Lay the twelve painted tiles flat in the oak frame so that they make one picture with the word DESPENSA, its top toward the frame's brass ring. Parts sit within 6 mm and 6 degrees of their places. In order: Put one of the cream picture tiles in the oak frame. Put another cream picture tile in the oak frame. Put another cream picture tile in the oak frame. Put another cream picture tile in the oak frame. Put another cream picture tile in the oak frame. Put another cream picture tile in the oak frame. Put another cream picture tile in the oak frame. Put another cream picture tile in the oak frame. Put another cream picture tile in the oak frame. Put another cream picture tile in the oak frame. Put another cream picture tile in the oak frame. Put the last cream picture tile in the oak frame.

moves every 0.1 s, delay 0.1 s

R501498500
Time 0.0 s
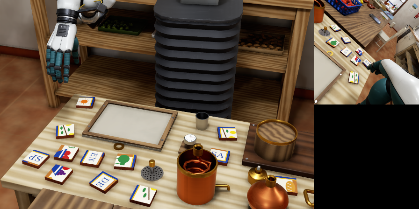C534 R438664534500600500484500401096t515488623i521606624m504606625r487607622l472604602e444655628

hold
Ri501500500r500489501l500498501
Ri502500500m501500500r500458494l502476507
Rm502500500r502437467l506446496
Rm502500500r503449447l507439468
Ri501500500r502476456l505461455
Rr501496479l501489465
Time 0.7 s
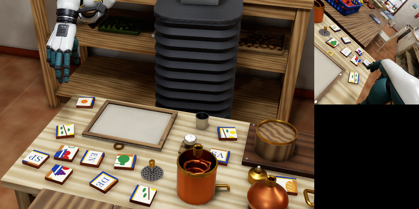C534 R438664534500600500483500401096t515488623i523606624m506606625r489543591l477550598e444655628

Rl500501483
Rr500500498
Rr500501496l501500497 B502501504
B506504516
Rr500500498 B512509532
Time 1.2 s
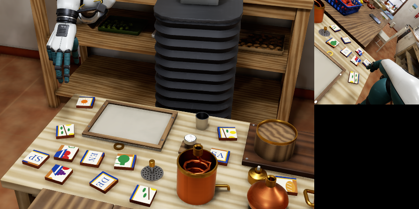C534 R439664534500600500484500401096t515488623i524605624m506606625r490540569l479539560e444655627

Rr500500499 B518514547
B524518559
B527521569
B529522574
B528522575
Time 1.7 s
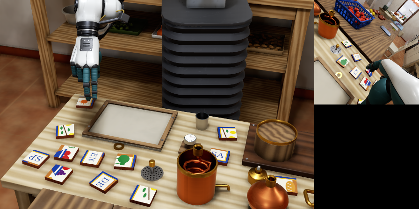C534 R464664506500600500501500400096t515488623i524605624m506606625r490540566l479539560e454655599

B527521572
B525520566
B522517556
B516512542
B510508528
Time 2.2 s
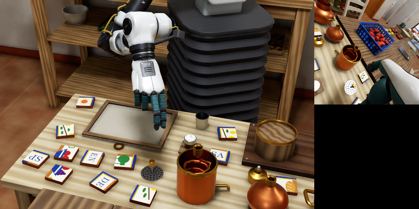C534 R506664476500600501525501403096t515488623i524605624m506606625r490540566l479539560e473655564

R499498503
hold
hold
hold
hold
